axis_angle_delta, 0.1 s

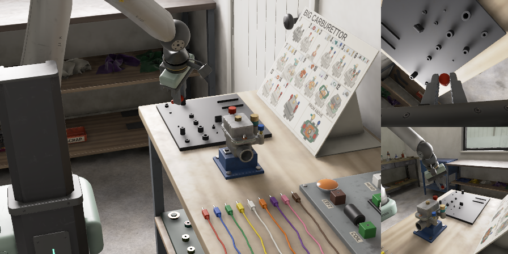R 261 -384 963, 39 -12 -91, -65 66 -37, 18. Camera -1285 -23 1649, 87 -22 -44, -26 -96 -3

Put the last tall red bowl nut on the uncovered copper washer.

position: -3.0 -1.0 1.3; rotation: -0.67 0.33 0.66 9.1; gripper: 1.4
